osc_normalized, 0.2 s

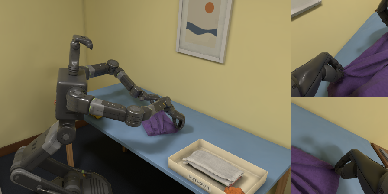R 692 -148 812, 3 0 -100, 100 -5 3, 0, tips 16 40 125, 22 51 126, 7 49 126, -13 47 122, -28 49 109. L 637 126 826, 41 -2 -91, -91 4 -41, 0, tips 15 -39 125, 22 -53 126, 5 -52 126, -12 -47 122, -28 -49 109. Base. Camera 61 -1656 1721, 24 89 -40, 97 -24 3

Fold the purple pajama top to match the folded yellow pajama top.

[-0.055, -0.001, 0.038, -0.007, -0.129, -0.001, 1.00, 0.000, 0.000, 0.000, 0.000, 0.000, 0.000, 0.000, 0.000, 0.000, 0.000, 0.000, 0.000, 0.000, 0.000, 0.000, 0.000, 0.000, 0.000, 0.000, 0.000, 0.000, 1.00, 0.000, 0.000, 0.000, 0.000, 0.000, 0.000, 0.000, 0.000, 0.000, 0.000, 0.000, 0.000, 0.000, 0.000, 0.000, 0.000, 0.000, 0.000]
